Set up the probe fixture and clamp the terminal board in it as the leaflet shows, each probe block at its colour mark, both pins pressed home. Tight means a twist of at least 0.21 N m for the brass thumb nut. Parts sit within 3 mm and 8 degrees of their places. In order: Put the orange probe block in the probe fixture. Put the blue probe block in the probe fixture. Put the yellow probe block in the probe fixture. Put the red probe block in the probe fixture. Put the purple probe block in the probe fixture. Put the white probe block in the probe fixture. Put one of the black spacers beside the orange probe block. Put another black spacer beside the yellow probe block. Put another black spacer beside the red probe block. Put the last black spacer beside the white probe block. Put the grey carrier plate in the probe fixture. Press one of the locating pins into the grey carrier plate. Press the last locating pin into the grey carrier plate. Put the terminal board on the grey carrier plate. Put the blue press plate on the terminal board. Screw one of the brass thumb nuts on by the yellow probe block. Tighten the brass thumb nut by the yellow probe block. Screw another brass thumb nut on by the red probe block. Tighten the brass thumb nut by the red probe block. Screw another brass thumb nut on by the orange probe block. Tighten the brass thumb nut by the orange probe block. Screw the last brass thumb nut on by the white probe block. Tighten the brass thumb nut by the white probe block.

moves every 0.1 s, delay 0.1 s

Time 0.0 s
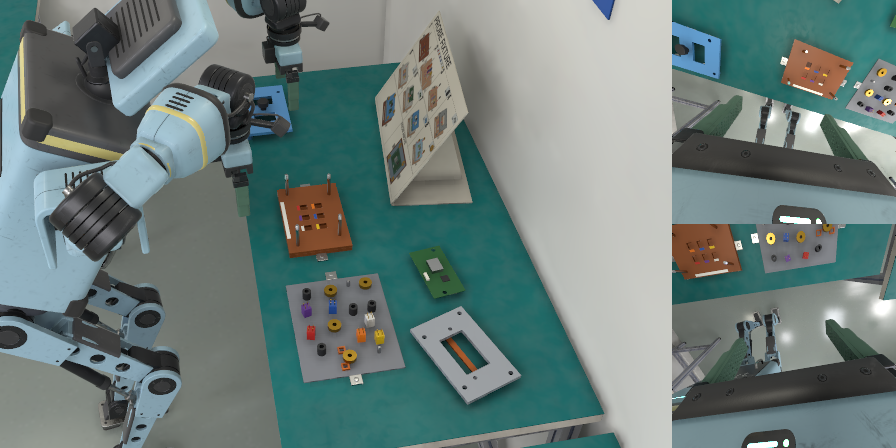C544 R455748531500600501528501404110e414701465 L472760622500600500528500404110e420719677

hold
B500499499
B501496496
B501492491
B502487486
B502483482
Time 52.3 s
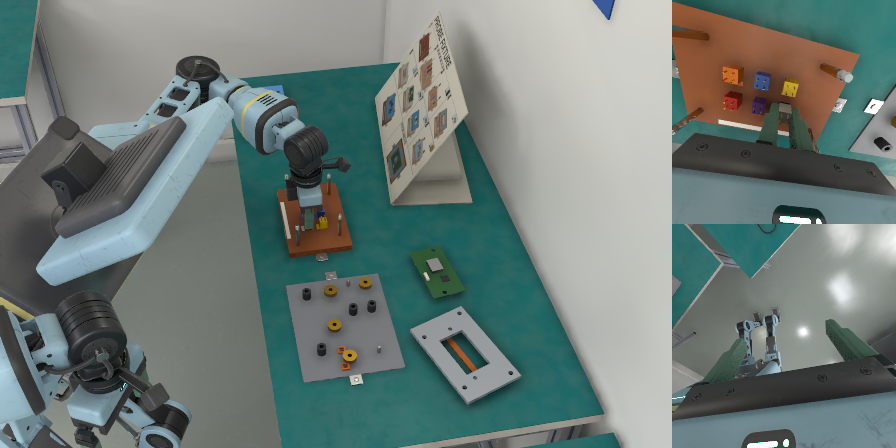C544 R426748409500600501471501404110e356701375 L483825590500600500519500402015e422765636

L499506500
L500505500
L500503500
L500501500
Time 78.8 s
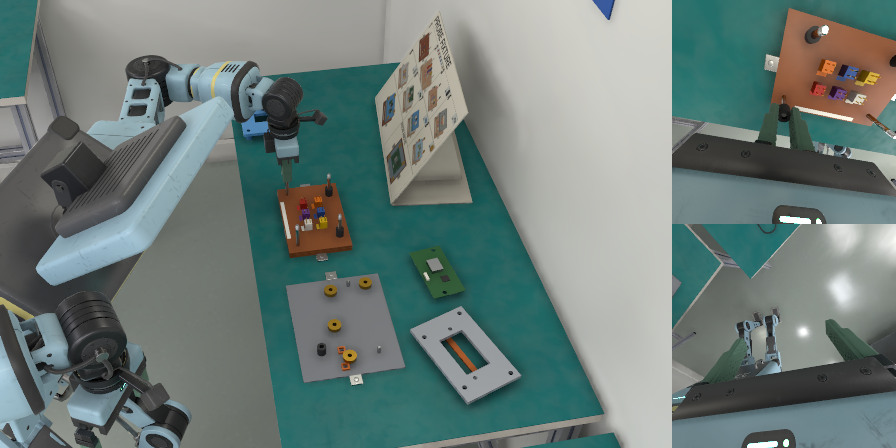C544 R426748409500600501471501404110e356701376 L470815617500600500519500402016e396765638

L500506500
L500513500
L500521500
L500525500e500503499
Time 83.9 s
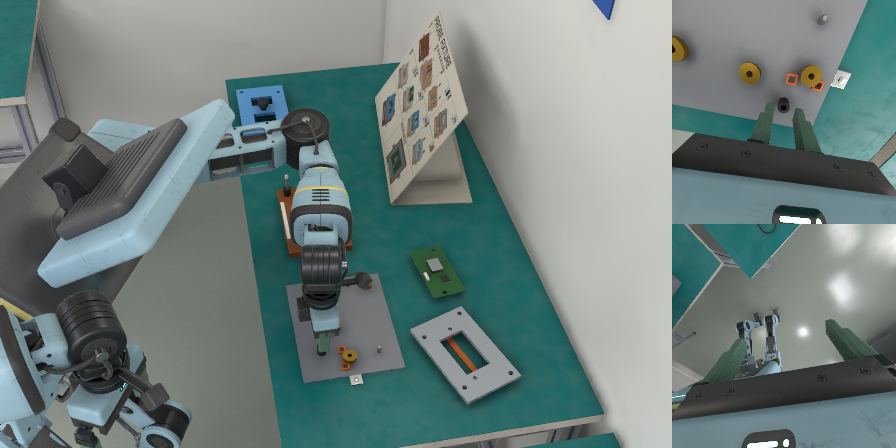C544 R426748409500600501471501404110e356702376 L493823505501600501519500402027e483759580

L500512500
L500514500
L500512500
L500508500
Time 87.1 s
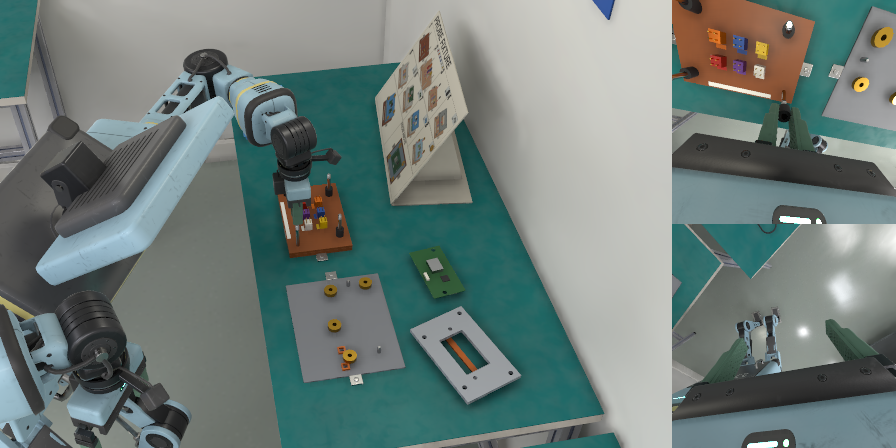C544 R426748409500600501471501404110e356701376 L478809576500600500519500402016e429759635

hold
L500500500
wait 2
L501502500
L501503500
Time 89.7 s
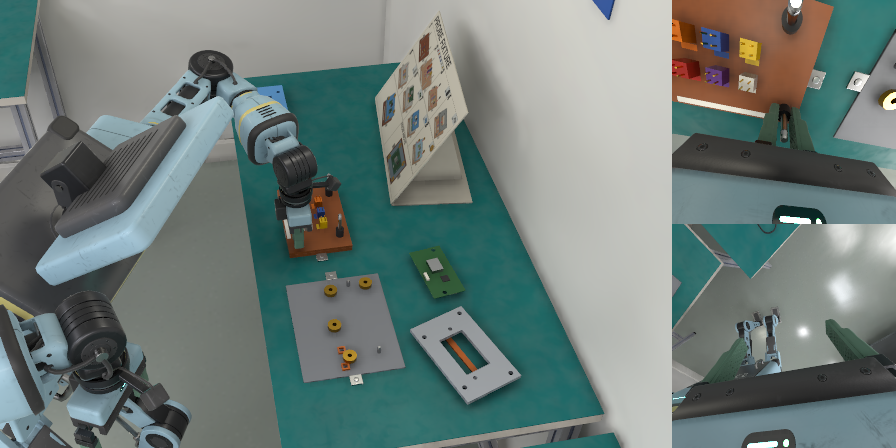C544 R426748409500600501471501404110e356701376 L478827576500600501519501402016e430760634

L500501500500500500500
hold
hold
hold
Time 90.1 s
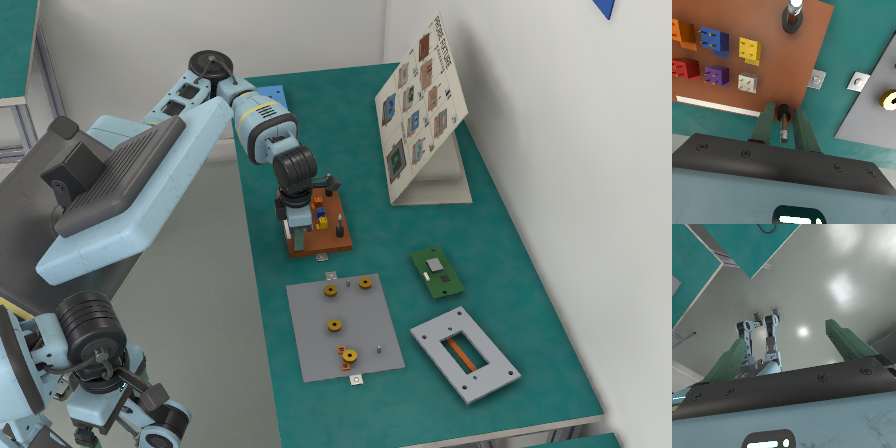C544 R426748409500600501471501404110e356701376 L478827576500600501519501402027e430760634

L500499500
L500494500
L500487500
L500477500e497501500
L501468499e499501500
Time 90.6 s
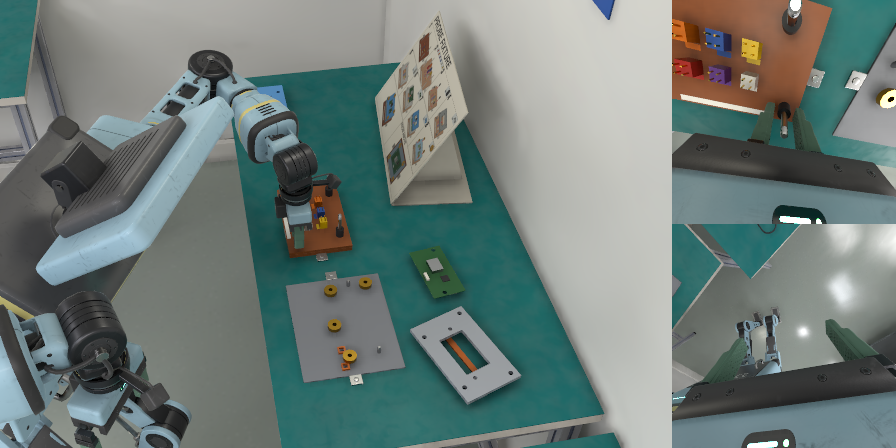C544 R426748409500600501471501404110e356701376 L478824576500600501519501402027e429760635

L504466496500502500500
L508470492500504500519
L517479482500509500500
L526487473500513500500e541492482
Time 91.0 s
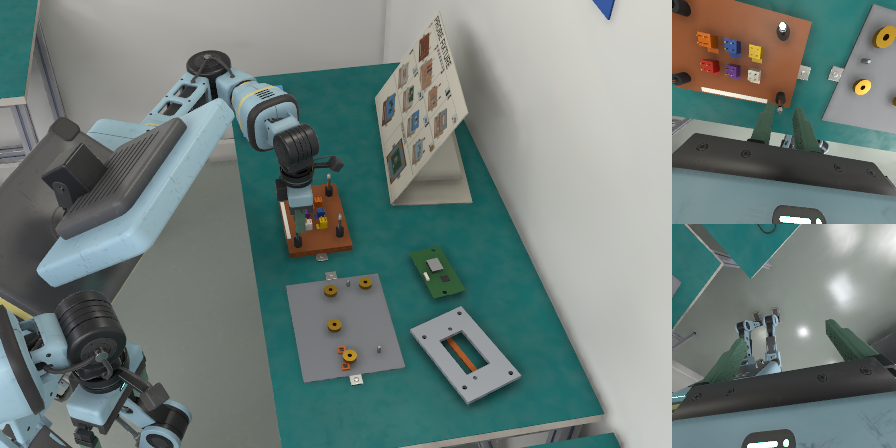C544 R426748409500600501471501404110e356702376 L480810574500600500516500401031e431760634

Re500498499 L532495466501516500500e547489476
L535500463500517500500e547490472
L536502462500518500500e545493468
L536503461500518500500e541495467
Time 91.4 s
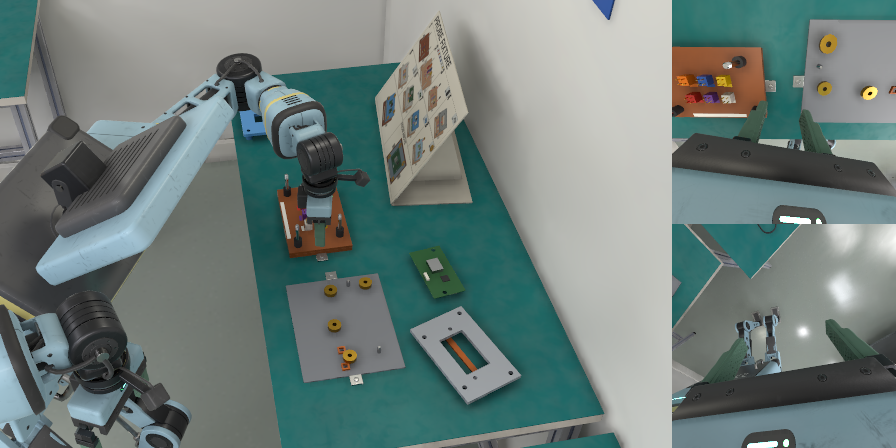C544 R426748409500600501471501404110e356701376 L493807560500600501494501400046e450756624

L535503461500518500500e539496463
L536503462500518500500e535497462
L536503462499518500500e532498460
L536503462499518499500e528499460
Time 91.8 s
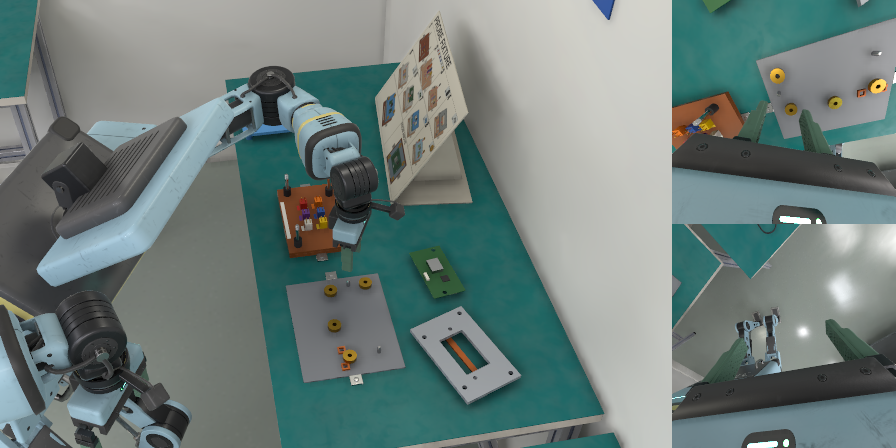C544 R426748409500600500471501404110e356701376 L509808544499600501467501406046e468754608

L536503462500518499500e526501457
L536502462500518499500e524501454
L536503461500518499500e520501453
L536504462500518499500e518501449
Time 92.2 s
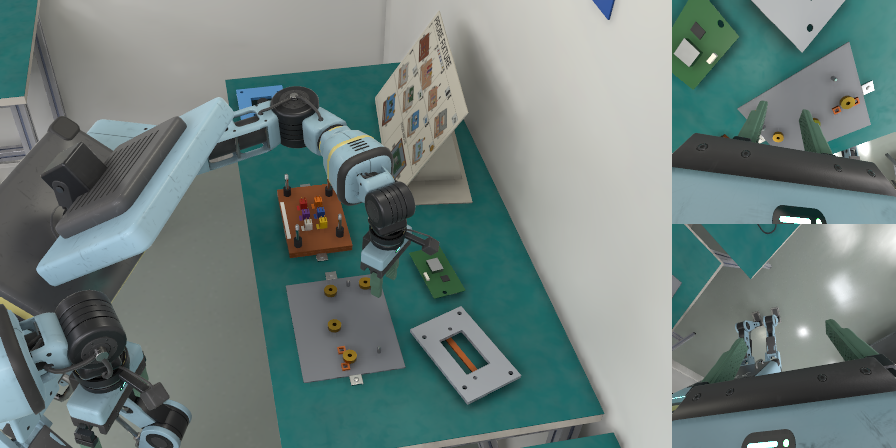C544 R426748409500600500471501404110e356701376 L524809527499600501443500418046e479754589

L537505462500518500500
L536508464499518500500
L532512467499516499500
L528513472500513499500
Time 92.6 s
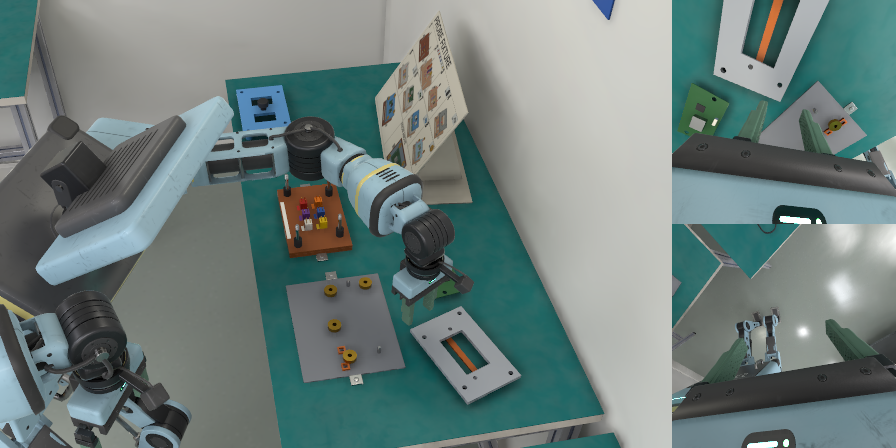C544 R426748409500600500471501404110e356701376 L540811511499600500423499437046e486756565

L520517480500510499500
L513518487500507499500
L507516495
L503511499
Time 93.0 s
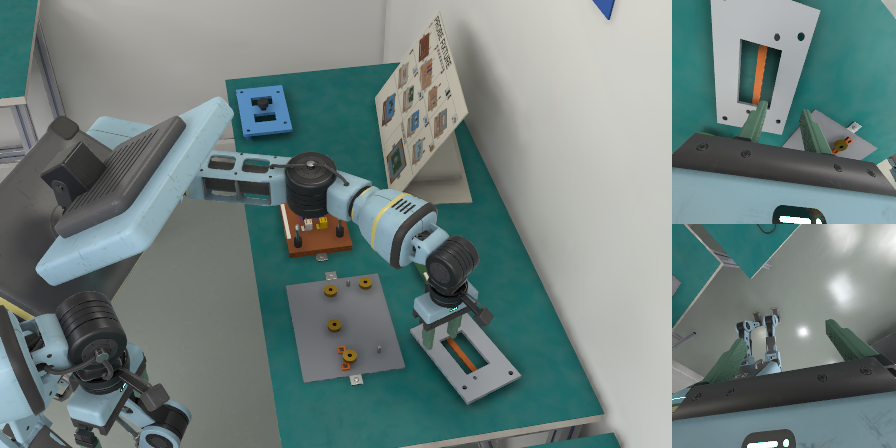C544 R426748409500600501471501404110e356701376 L549818501499600500413499450046e486760546

L501506501
hold
hold
hold
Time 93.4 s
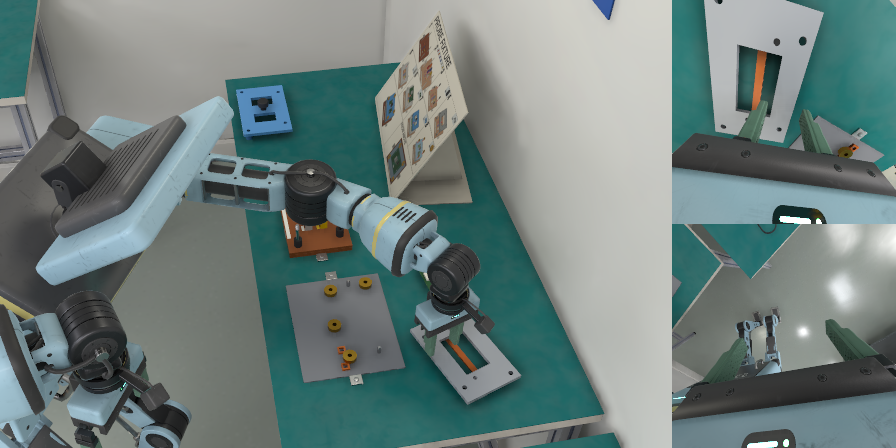C544 R426748409500600501471501404110e356701376 L549821501499600500413500450046e486762545

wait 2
L500504500
L500508500
L500513500
L500516500
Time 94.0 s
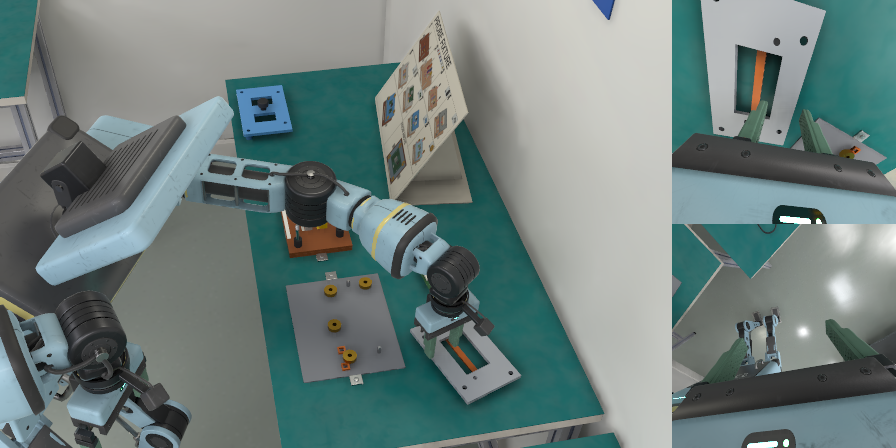C544 R426748409500600501471501404110e356701376 L549823501500600500413500450046e486763545

L500514500
L500508500
L500503500
hold
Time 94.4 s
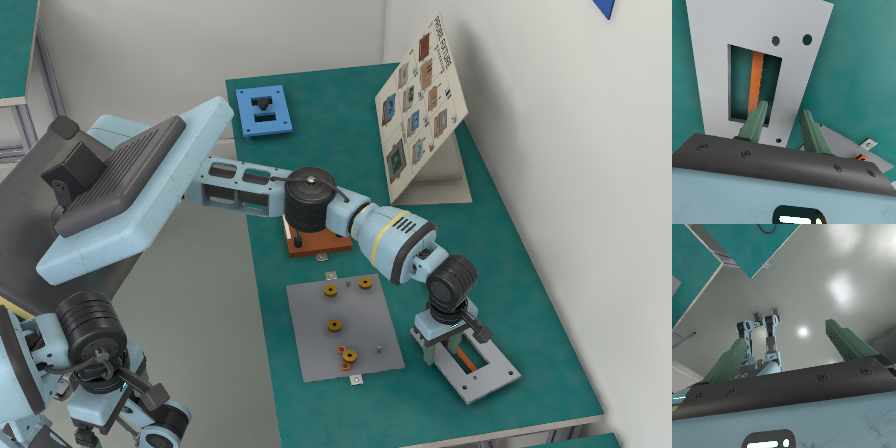C544 R426748409500600501471501404110e356701376 L549828501500600500413500450046e486766544

hold
L500500500500500500460
L500500500500500500460
L500500500500500500461
hold
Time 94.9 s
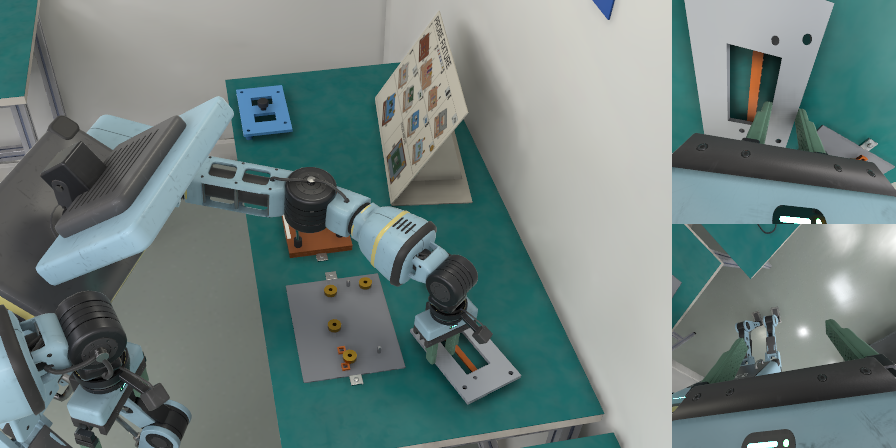C544 R426748409500600501471501404110e356701376 L549828501500600500413500450034e486766544

L500497500
L499492501500499500500
L497484506500495499500
L494478513500489499500e504484528
L491477519500485500500
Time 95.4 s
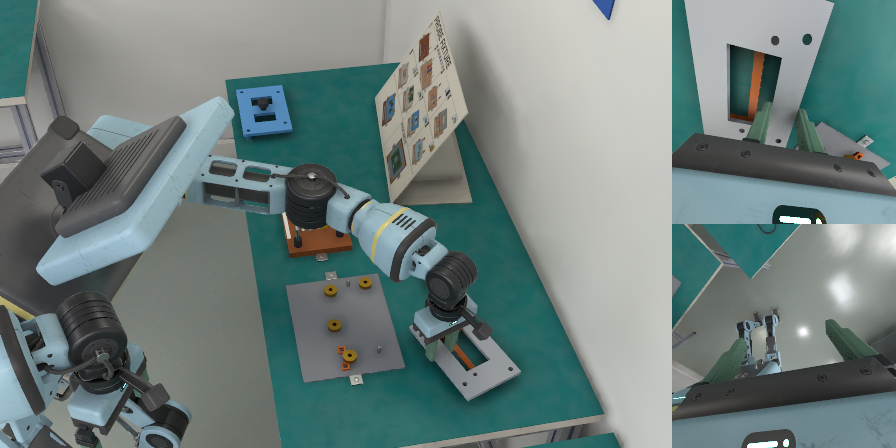C544 R426748409500600501471501404110e356701376 L549825502500600500415500447034e486764547

L488482522500483500500
L488487522500481500500
L488490522500481500500
L488492523500481500500
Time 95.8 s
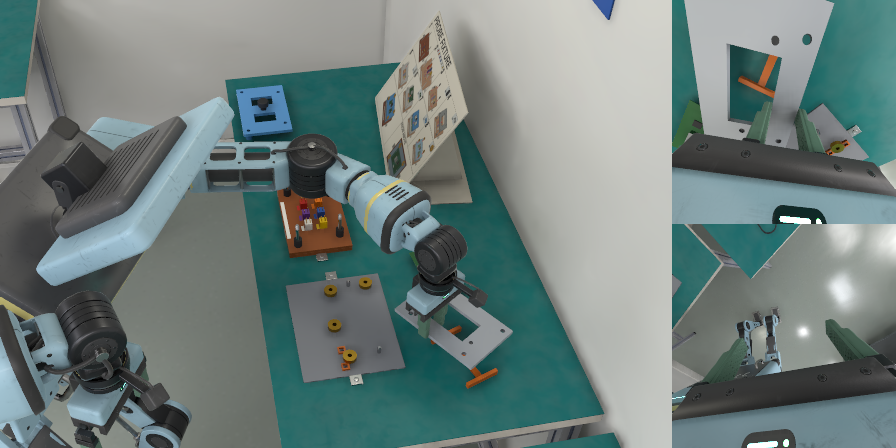C544 R426748409500600501471501404110e356701376 L544817511500600501431501428034e487759562

L488493523500481500500
L487494523500481501500e494494528
L487495522500481501500e492493528
L488495522500481500500
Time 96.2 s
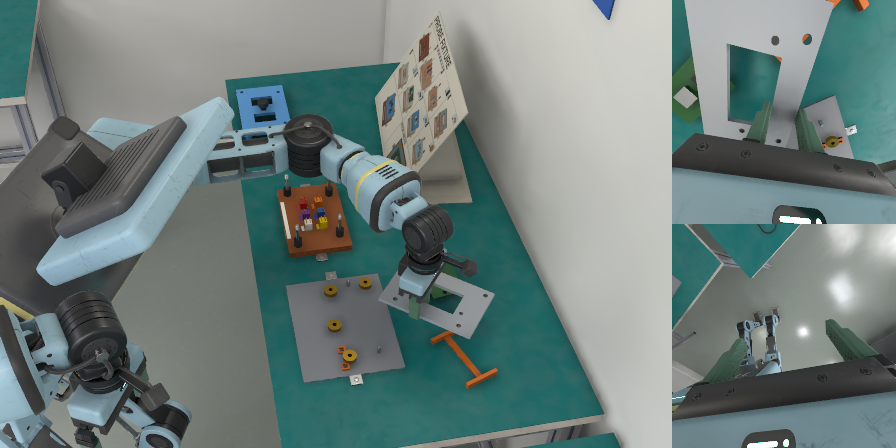C544 R426748409500600501471501404110e356701376 L539814521500600500454500411034e484757575

L488495523500482500500
L488495523500482500500
L488495523500481500500
L488495522500481500500
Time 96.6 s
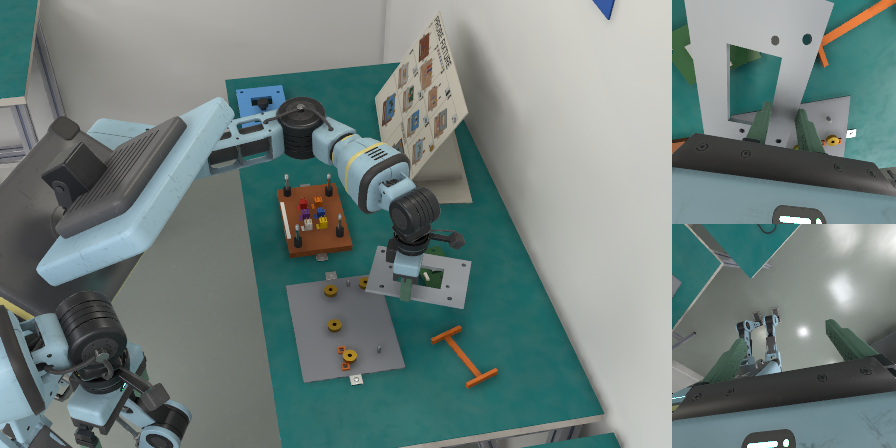C544 R426748409500600501471501404110e356701376 L533813530500600500481500402034e481755587

L488495522500481500500
L488495523501481500500
L488495523501481500500e487496522
L488495522500482500500e487496521
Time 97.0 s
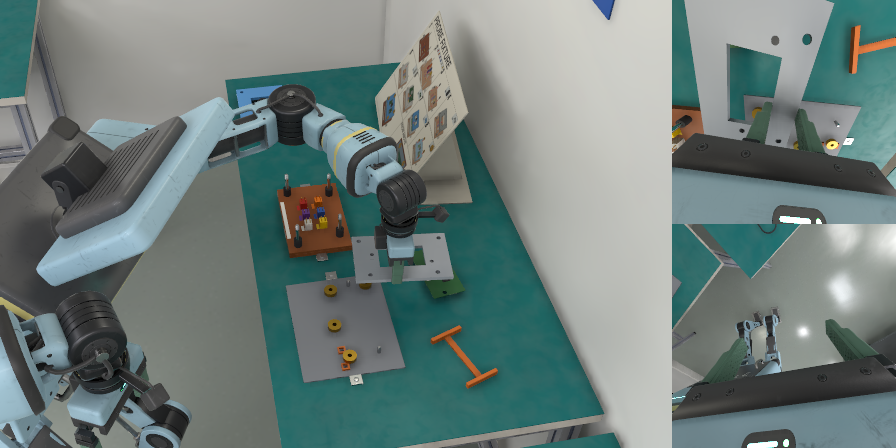C544 R426748409500600501471501404110e356701376 L528811540500600500511500401034e476755597

L488495522500482501500e487496519
L488495523500481501500
L489495523500481500500
L488497523501481500500
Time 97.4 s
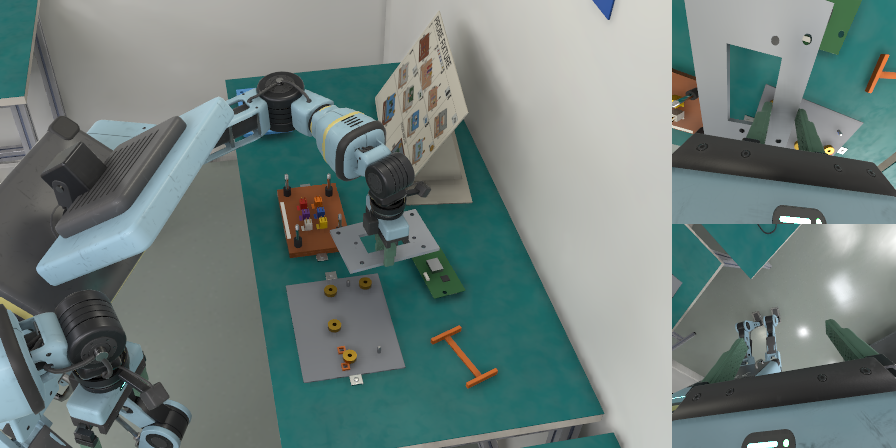C544 R426747409500600501471501404110e356701376 L523808550500600500538500408034e470754606

L488494522501481500500
L488495522500482500500
L488495523500482500500
L488495523500481501500
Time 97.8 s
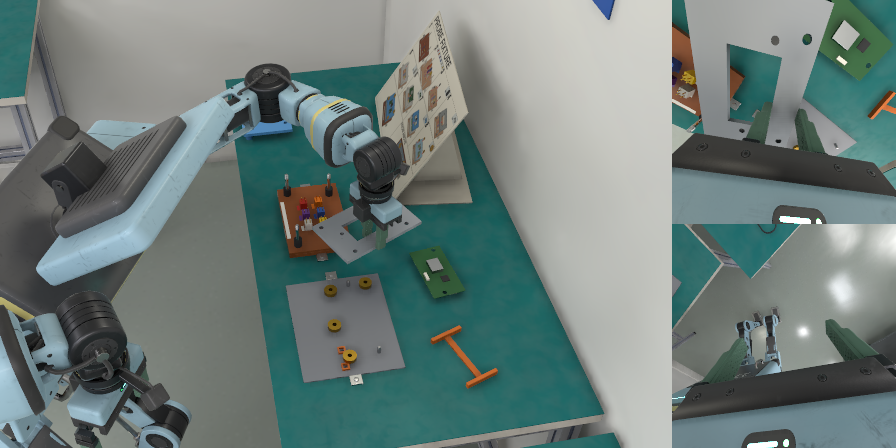C544 R426748409500600501471501404110e356701376 L518807560500600500563500422034e463754614

L488495522501481501500
L488495522501481500500
L488495523500481500500
L488495523500481500500
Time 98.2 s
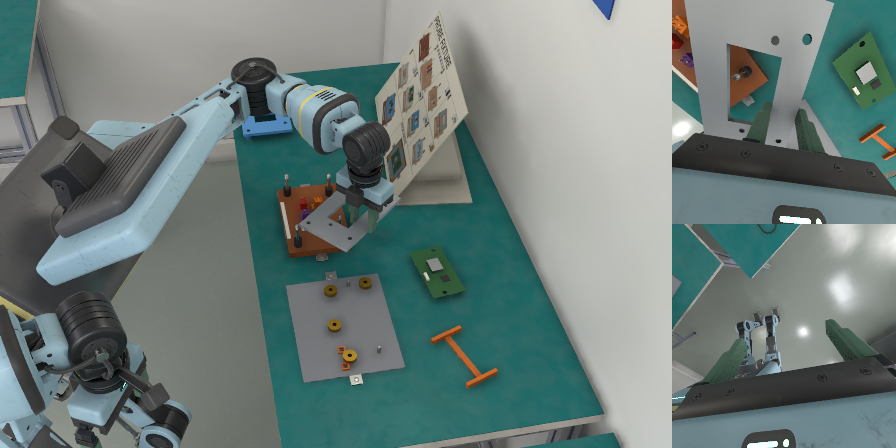C544 R426748409500600501471501404110e356701376 L512805569500600500582500443034e455755621

L488495522500481500500
L488496522501482500500
L488496523501482501500
L488497523500481501500
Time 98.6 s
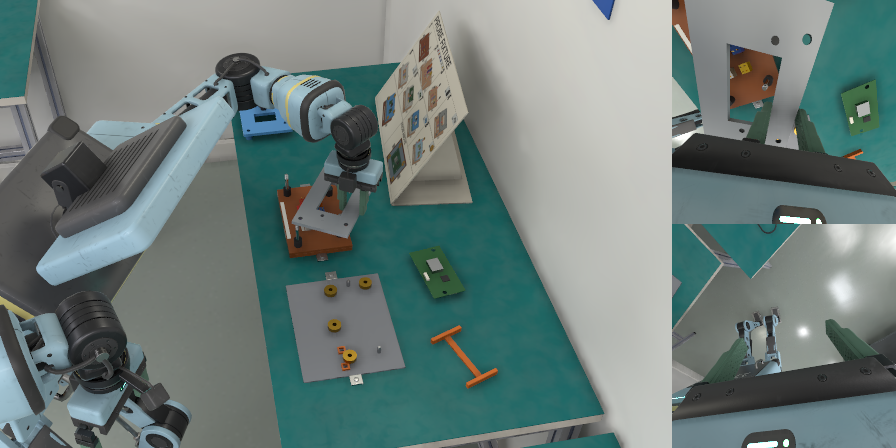C544 R426748409500600501471501404110e356701376 L507803579501600500595500469034e446756627

L488498522500481500500
L488501522500481500500
L488503523501481501500
L489507521501483501500
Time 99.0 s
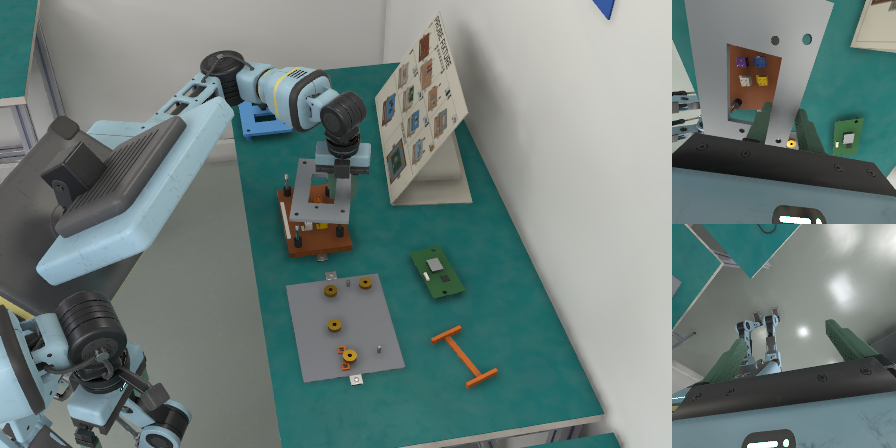C544 R426748409500600501471501404110e356701376 L502803589500600500600500497034e438758631

L491512516500487500500
L494515511500491500500
L497513505
L499508501
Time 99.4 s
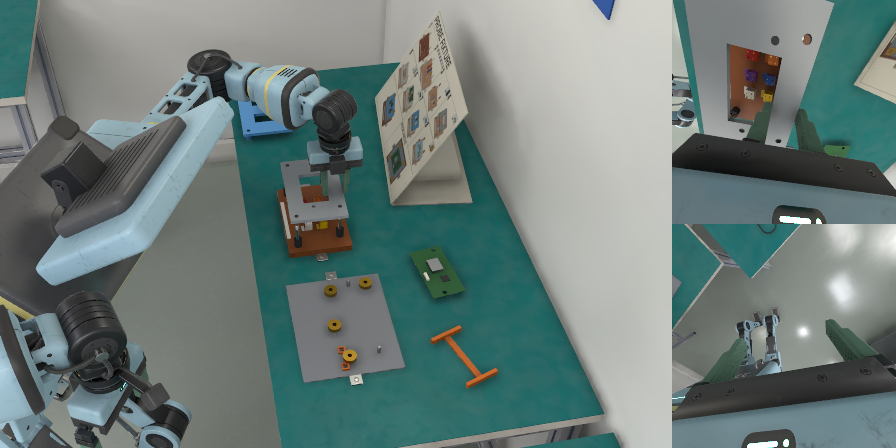C544 R426748409500600501471501404110e356701376 L498808596500600500598500518034e431759634

hold
hold
hold
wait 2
L500502500
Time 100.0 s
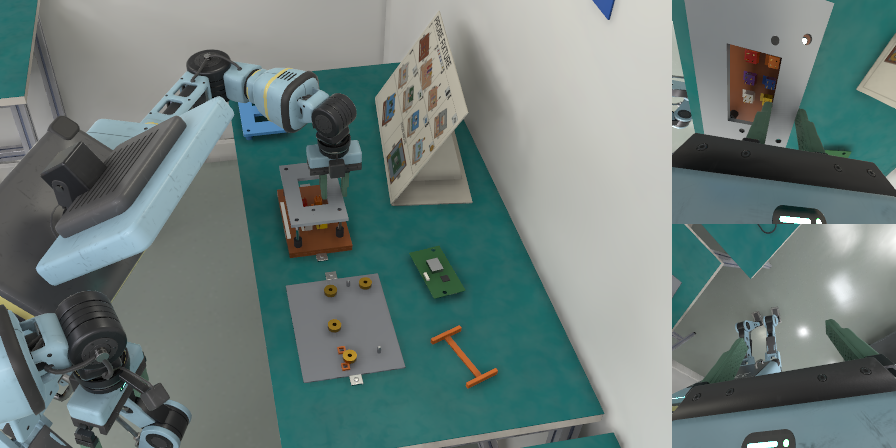C544 R426748409500600501471501404110e356701376 L498810597500600500598500519034e430759634

L501504500
L501505500
L500505499
L499506500500499500500
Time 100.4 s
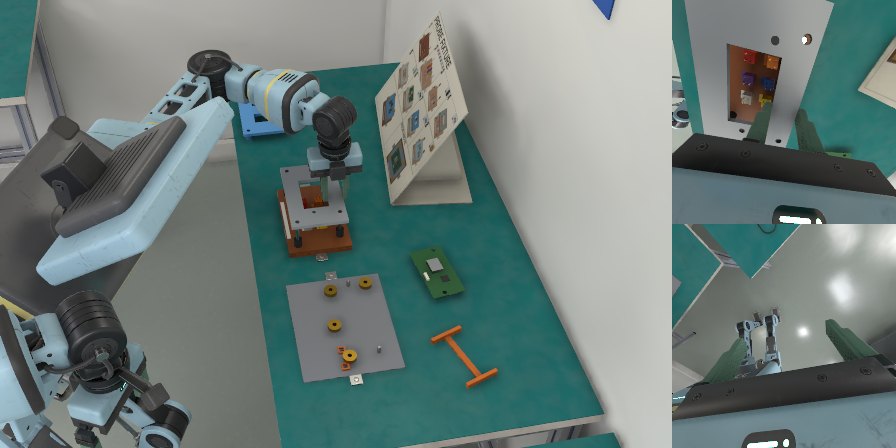C544 R426748409500600501471501404110e356701376 L498812596500600501598500518034e431759634

L500507500
L500508500
L500507500
L500504500
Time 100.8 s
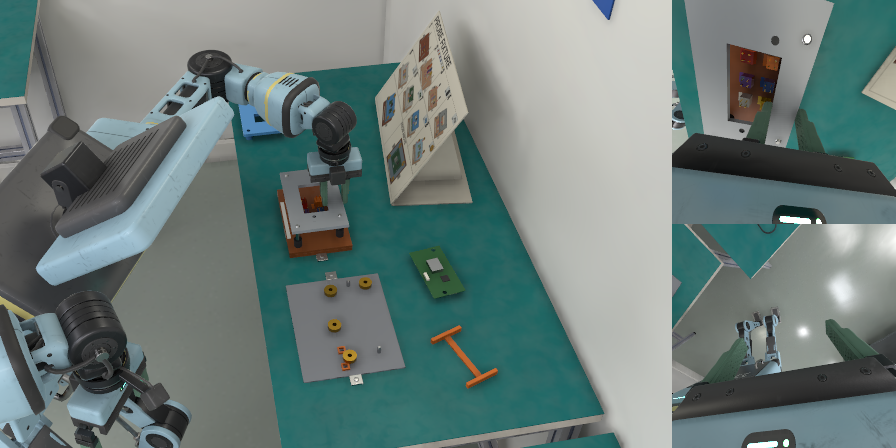C544 R426748409500600501471501404110e356701376 L498815596500600500598500519034e430760634

hold
hold
L500499500
L500496500502500501500
L500498500
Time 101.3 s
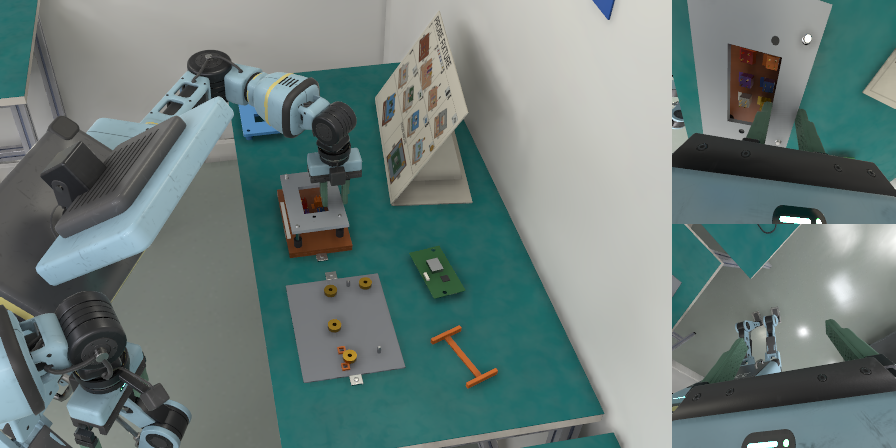C544 R426748409500600501471501404110e356701376 L498815596500600500598500519034e430760634

L500501500
L501502499
L502501499
L501501500
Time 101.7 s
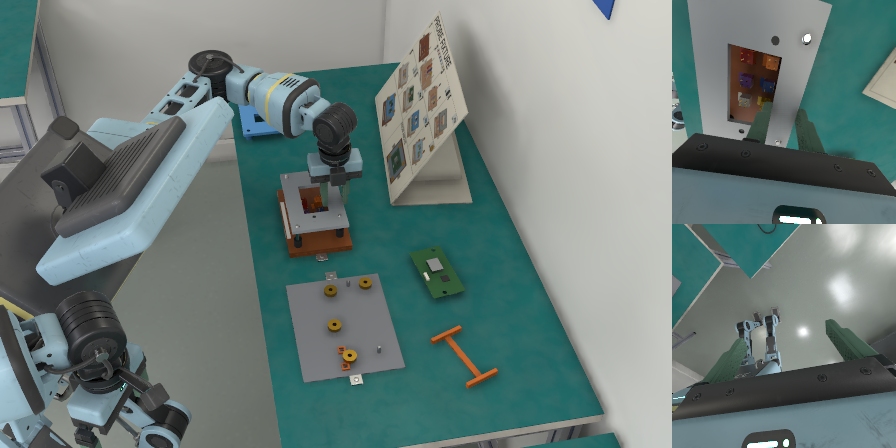C544 R426748409500600501471501404110e356701376 L498815596500600501598500519034e431760634

L501501501
L500501501501500500500
L499501501
L499501500
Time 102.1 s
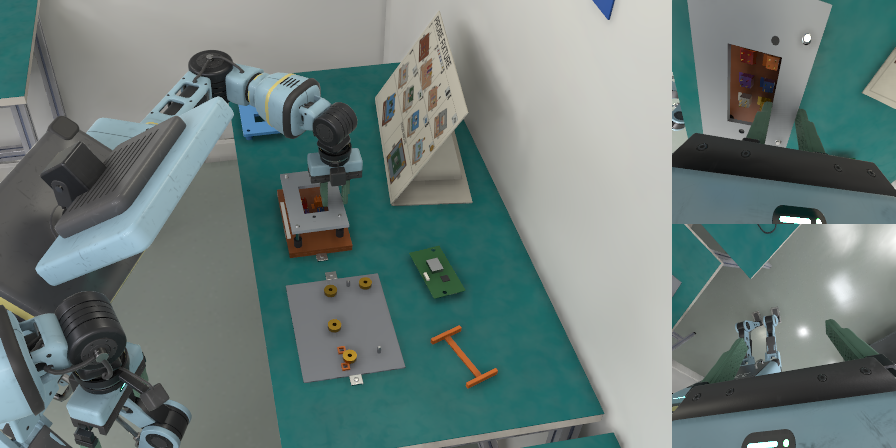C544 R426748409500600501471501404110e356701376 L498815596500600501598500519034e431760634

L500501499
L501501499
hold
hold
L500501500
L500502500
hold
L500503500
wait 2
L500499500502500501500
L500497501503500501500
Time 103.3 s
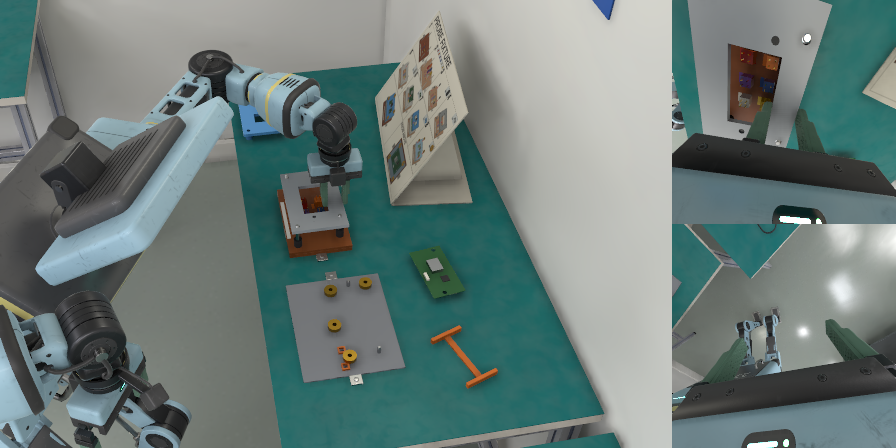C544 R426748409500600501471501404110e356701376 L498815596500600501598500519034e431760634

L500498500
L500501500
L500502499
L501501499
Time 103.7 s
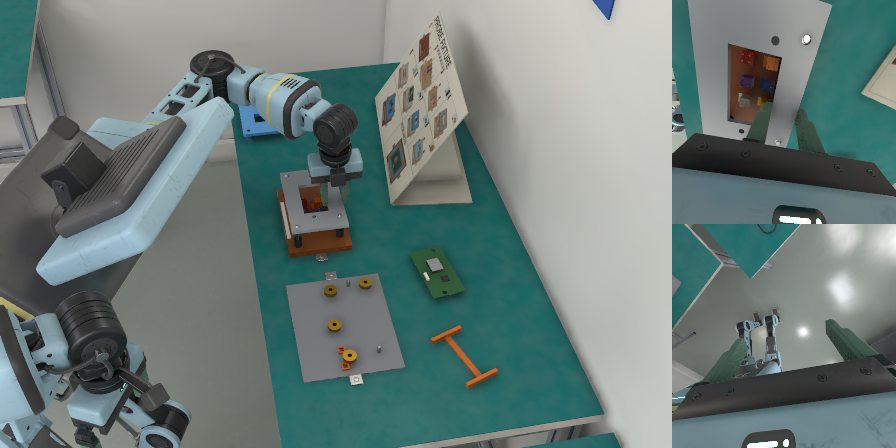C544 R426748409500600501471501404110e356701376 L498815596499600504598500519034e432759634

L501499500
L500499502
L499499502
hold
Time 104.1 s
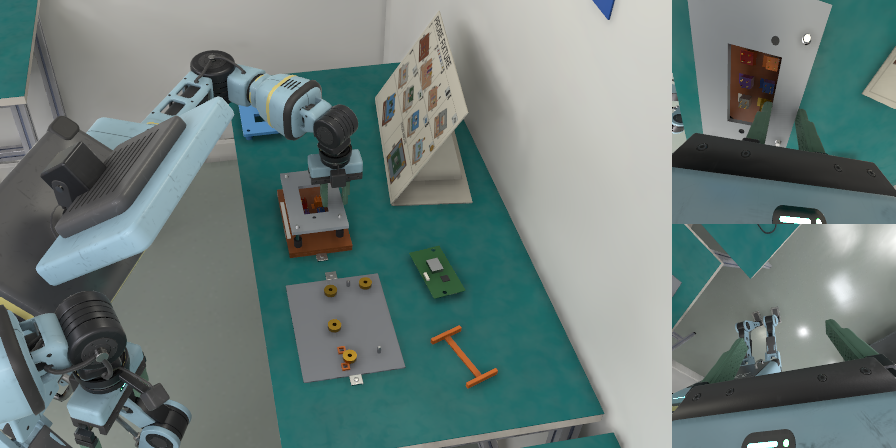C544 R426748409500600501471501404110e356701376 L498816596499600504598500519034e432759634

L499499499
L499499498
L501500498
L502500500
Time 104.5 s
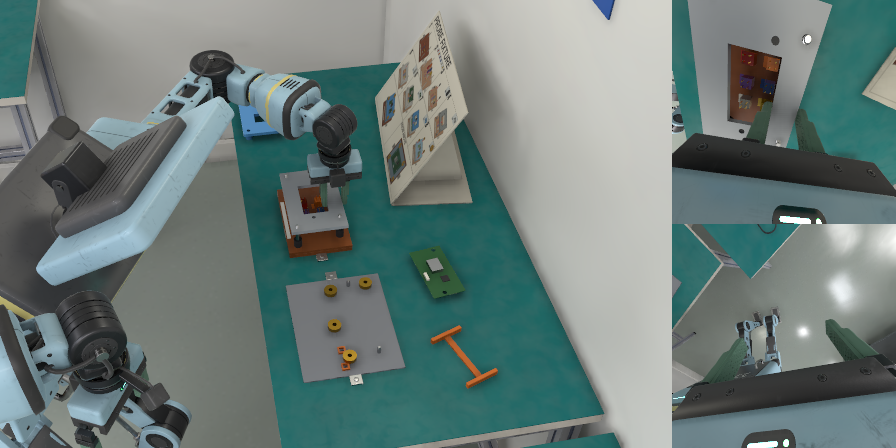C544 R426748409500600501471501404110e356701376 L498815596499600504598500519034e432759634

hold
L500499501
L499500501
L500501500
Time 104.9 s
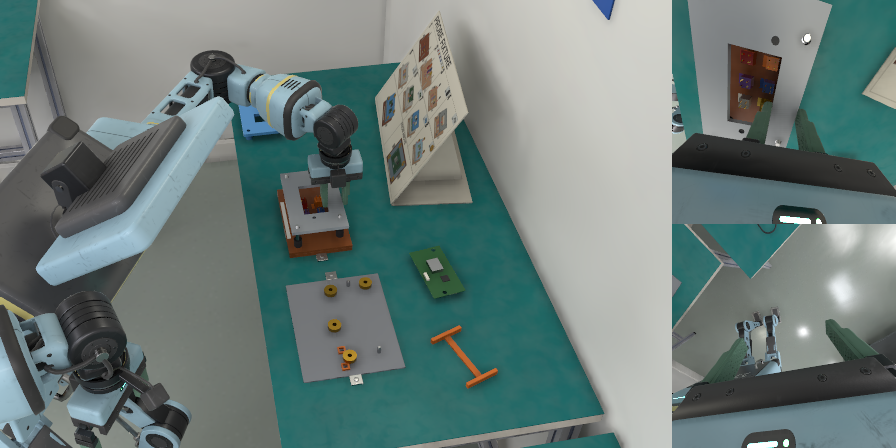C544 R426748409500600501471501404110e356701376 L498816596499600504598500519034e432759634

hold
hold
hold
L500503500
L500507500
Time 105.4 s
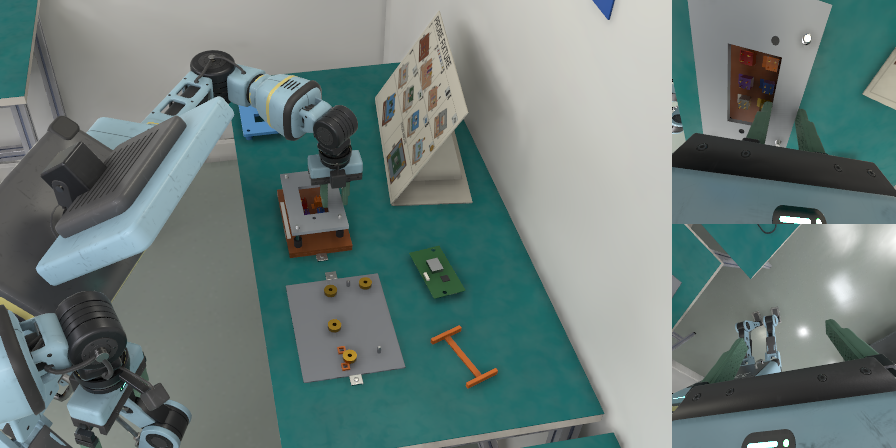C544 R426748409500600501471501404110e356701376 L498816596499600504598500519034e432760634

L500511500
L500514500
L500512500
L500507500
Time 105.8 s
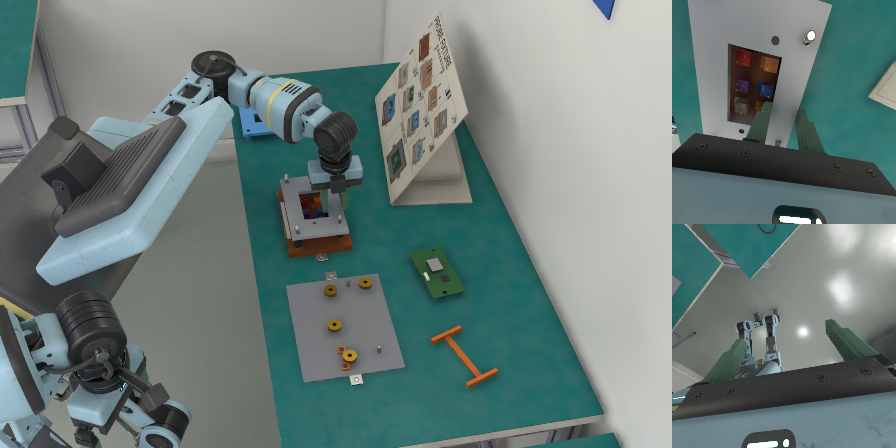C544 R426748409500600501471501404110e356701376 L498821596499600504598500519034e432760634

hold
hold
hold
L499501500500500500510
L499501500500500500508
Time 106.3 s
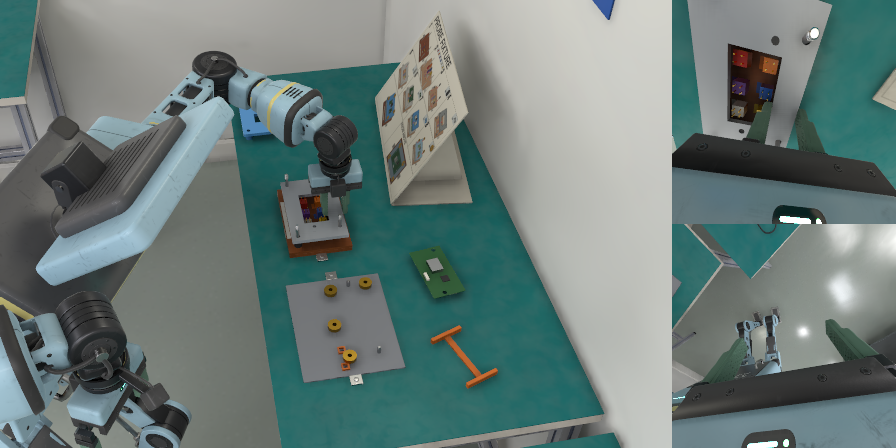C544 R426748409500600501471501404110e356701376 L498822596499600504598500519034e432760634

hold
hold
L500497500
L501492500
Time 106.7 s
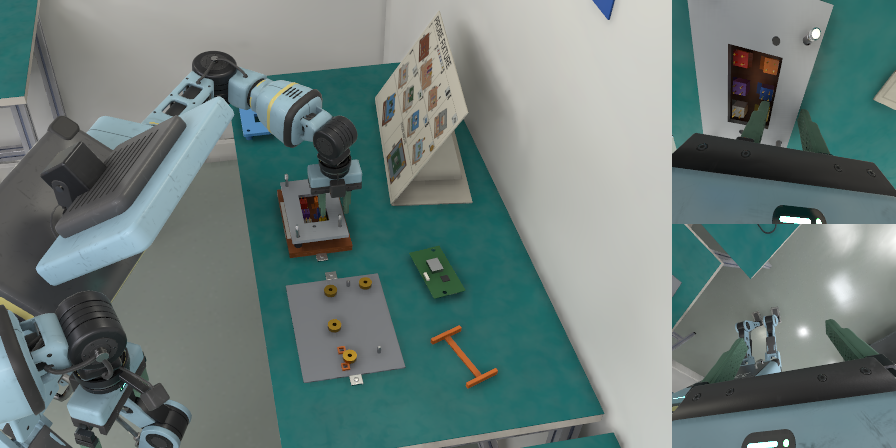C544 R426748409500600501471501404110e356701376 L498823596499600504598500519042e432760634

L502483496500502500500
L503474490500504500500
L505471480500508500481
L507475469500512500500
